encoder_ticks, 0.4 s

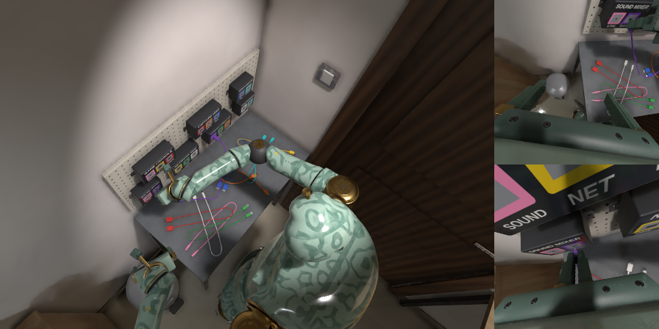R joints 83 5 -90 78 69 -82 109, 592 51 1006, 58 13 -80, -4 -98 -19, 7. L joints 72 72 -69 136 89 -86 69, 423 254 1062, 47 -18 -87, -35 -94 0, 110. Torso joints 379. Base. Camera 166 261 2103, 19 -42 -89, -80 -59 11
2995,2111,1027,2931,2833,1110,3292,7,2869,2872,1267,3595,3065,1073,2835,110,379,0,0,2048

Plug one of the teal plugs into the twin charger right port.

3002,2127,1028,2984,2828,1076,3335,18,2869,2871,1267,3595,3065,1073,2835,110,379,1,0,2048
